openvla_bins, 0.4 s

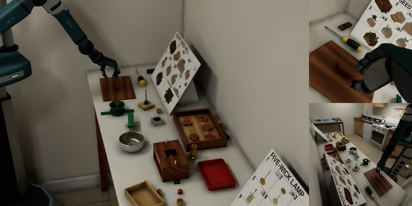R -235 -143 2491, -3 75 66, 98 -12 18, 26, tips 15 26 124, 21 67 126, 4 67 125. Base. Camera 1245, -1 -86 -51

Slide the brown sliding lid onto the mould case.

153 152 170 137 135 135 68 128 128 128 128 128 128 128 128 128 128 128 128
